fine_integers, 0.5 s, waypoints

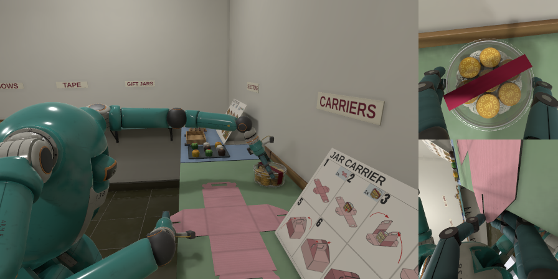R 364 -121 3, 0 91 -41, 1 -41 -91, 8, tips 0 -13 145, 12 11 147, -12 11 147. L 797 175 55, 50 -8 -86, -18 -98 -1, 126, tips 0 83 141, 12 -81 143, -12 -81 143. Base. Camera 432 -804 471, 10 96 -26, 99 -10 -1
36429,-12088,255,-19892,-64,-39,777,0,-1338,14524,1151,1150,14694,-1151,1149,14694,79675,17475,5526,29823,-2698,8089,12610,0,8312,14062,1152,-8052,14255,-1151,-8053,14255,0,0,0

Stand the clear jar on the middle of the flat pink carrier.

36379,-11835,237,-19890,-63,-40,0,0,-636,14376,1152,391,14525,-1152,381,14522,79688,17561,5242,29842,-2696,8076,12610,0,8262,14062,1151,-7387,14603,-1152,-7883,14354,7,20,1
